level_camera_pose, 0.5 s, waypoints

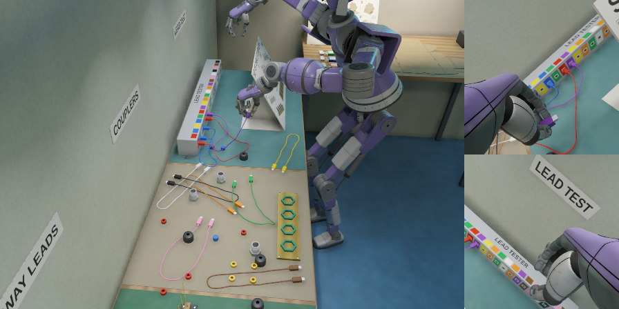R 22 633 1713, -1 100 0, -100 -1 -8, 23, tips 15 28 124, 24 65 125, 6 66 125, -10 40 66. L 58 798 1315, 0 100 1, 95 0 -30, 8, tips 15 -36 124, 23 -59 125, 7 -59 125, -10 -42 56. Base. Camera 966, 0 60 80, 100 1 0
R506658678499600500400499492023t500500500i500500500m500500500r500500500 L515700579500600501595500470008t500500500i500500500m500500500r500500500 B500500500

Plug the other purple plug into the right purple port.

L497677576499600500599501512000t502486495i500507497m499508496r500500501
